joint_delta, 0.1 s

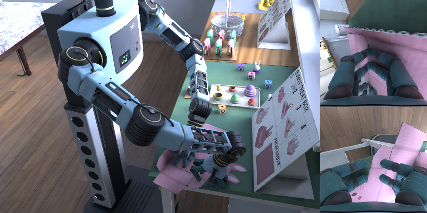R joints 66 19 -101 55 95 -82 -144, 445 -153 744, -41 -4 -91, -91 1 41, 23, tips 19 -19 109, 19 20 109, -19 20 109, -19 -20 109. L joints 42 22 -85 87 78 -41 -51, 342 -98 749, -12 -67 -73, 15 71 -69, 0, tips 19 -3 126, 19 -11 132, -19 -10 132, -19 -2 126. Torso joints 714. Base. Camera 647 -873 1648, -35 72 -60, 92 39 -7

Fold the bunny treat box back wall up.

R497502498509497502508500t500500500i500500500m500500500r500500500 L488494506475533508452501t500486490i500538473m500538472r500475482 T499 B500500500
